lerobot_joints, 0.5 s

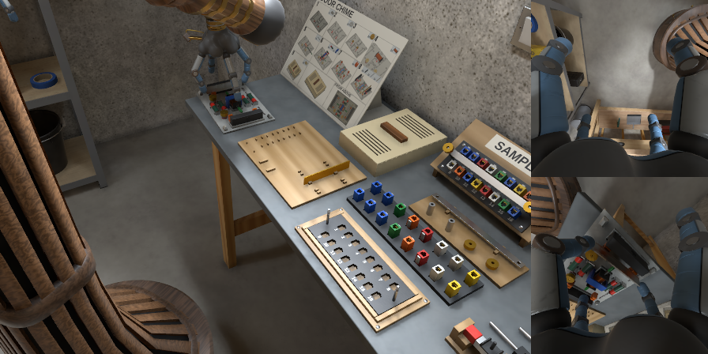R joints 5 57 -82 65 55 -88 90, 689 75 48, -3 -10 -99, 87 -50 2, 120, tips 0 -70 179, 121 0 175, 0 70 179, -121 0 174. L joints 3 75 94 126 -75 -96 -15, 293 654 277, 0 0 -100, 39 -92 0, 195, tips 0 110 179, 110 0 179, 0 -110 179, -110 0 179. Torso joints 532. Base. Camera -300 -780 788, 61 43 -66, 57 -82 0
{"right_j1.pos": 5.1, "right_j2.pos": 56.6, "right_j3.pos": -82.1, "right_j4.pos": 65.0, "right_j5.pos": 55.2, "right_j6.pos": -88.0, "right_j7.pos": 89.8, "right_grip.pos": 61, "right_thumb_x.pos": 0.0, "right_thumb_y.pos": -69.6, "right_thumb_z.pos": 178.6, "right_index_x.pos": 121.3, "right_index_y.pos": 0.4, "right_index_z.pos": 174.5, "right_middle_x.pos": -0.3, "right_middle_y.pos": 69.7, "right_middle_z.pos": 178.9, "right_ring_x.pos": -121.0, "right_ring_y.pos": 0.2, "right_ring_z.pos": 174.5, "left_j1.pos": 2.7, "left_j2.pos": 74.7, "left_j3.pos": 93.7, "left_j4.pos": 125.6, "left_j5.pos": -75.2, "left_j6.pos": -95.9, "left_j7.pos": -15.2, "left_grip.pos": 100, "left_thumb_x.pos": 0.0, "left_thumb_y.pos": 109.8, "left_thumb_z.pos": 178.8, "left_index_x.pos": 109.8, "left_index_y.pos": 0.0, "left_index_z.pos": 178.8, "left_middle_x.pos": 0.0, "left_middle_y.pos": -109.8, "left_middle_z.pos": 178.8, "left_ring_x.pos": -109.8, "left_ring_y.pos": 0.0, "left_ring_z.pos": 178.8, "t1.pos": 532.4, "forward.pos": 0.0, "left.pos": 0.0, "turn_left.pos": 0.0}

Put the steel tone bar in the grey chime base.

{"right_j1.pos": 4.9, "right_j2.pos": 56.5, "right_j3.pos": -82.0, "right_j4.pos": 64.7, "right_j5.pos": 55.2, "right_j6.pos": -87.9, "right_j7.pos": 89.7, "right_grip.pos": 54, "right_thumb_x.pos": 0.0, "right_thumb_y.pos": -64.8, "right_thumb_z.pos": 178.2, "right_index_x.pos": 121.0, "right_index_y.pos": 0.4, "right_index_z.pos": 174.7, "right_middle_x.pos": -0.2, "right_middle_y.pos": 60.8, "right_middle_z.pos": 178.0, "right_ring_x.pos": -121.3, "right_ring_y.pos": 0.2, "right_ring_z.pos": 173.7, "left_j1.pos": 2.7, "left_j2.pos": 74.7, "left_j3.pos": 93.7, "left_j4.pos": 125.6, "left_j5.pos": -75.2, "left_j6.pos": -95.9, "left_j7.pos": -15.2, "left_grip.pos": 100, "left_thumb_x.pos": 0.0, "left_thumb_y.pos": 109.8, "left_thumb_z.pos": 178.8, "left_index_x.pos": 109.9, "left_index_y.pos": 0.0, "left_index_z.pos": 178.8, "left_middle_x.pos": 0.0, "left_middle_y.pos": -109.9, "left_middle_z.pos": 178.8, "left_ring_x.pos": -109.9, "left_ring_y.pos": 0.0, "left_ring_z.pos": 178.8, "t1.pos": 532.5, "forward.pos": 0.0, "left.pos": 0.0, "turn_left.pos": 0.0}
